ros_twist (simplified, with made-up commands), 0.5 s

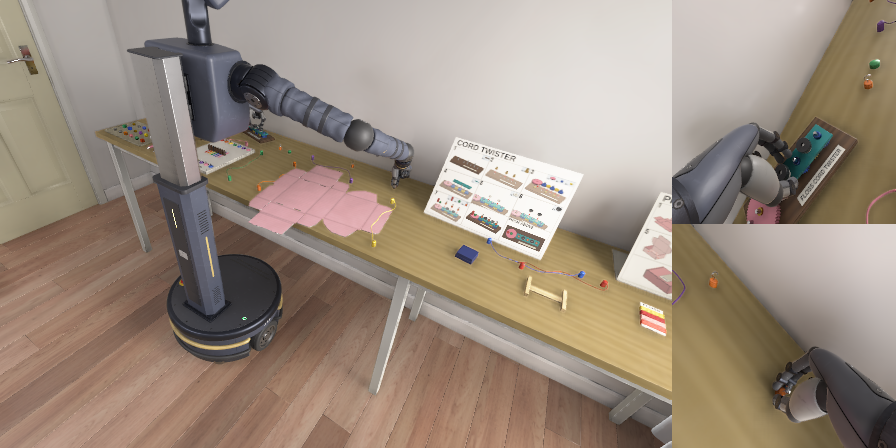R 515 -564 15, 0 0 -100, 97 26 0, 5, tips 15 36 124, 24 53 126, 6 57 126, -10 42 59, -22 40 54. L 557 258 56, 0 0 -100, -82 57 0, 28, tips 15 -25 124, 24 -68 125, 6 -68 125, -10 -40 66, -21 -39 59. Base. Camera -760 -956 723, 72 37 -59, 51 -86 8

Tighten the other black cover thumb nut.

right_twist: {linear: {x: 0.000, y: 0.000, z: 0.000}, angular: {x: 0.00, y: 0.00, z: 0.00}}
right_gripper: {position: 0.000}
right_thumb: {thumb_x: 0.000, thumb_y: 0.000, thumb_z: 0.000}
right_index: {index_x: 0.000, index_y: 0.000, index_z: 0.000}
right_middle: {middle_x: 0.000, middle_y: 0.000, middle_z: 0.000}
right_ring: {ring_x: 0.000, ring_y: 0.000, ring_z: 0.000}
right_little: {little_x: 0.000, little_y: 0.000, little_z: 0.000}
left_twist: {linear: {x: 0.000, y: 0.000, z: 0.045}, angular: {x: 0.00, y: 0.00, z: 0.00}}
left_gripper: {position: 0.028}
left_thumb: {thumb_x: 0.000, thumb_y: 0.000, thumb_z: 0.000}
left_index: {index_x: 0.000, index_y: 0.000, index_z: 0.000}
left_middle: {middle_x: 0.000, middle_y: 0.000, middle_z: 0.000}
left_ring: {ring_x: 0.000, ring_y: 0.000, ring_z: 0.000}
left_little: {little_x: 0.000, little_y: 0.000, little_z: 0.000}
cmd_vel: {linear: {x: 0.000, y: 0.000}, angular: {z: 0.000}}
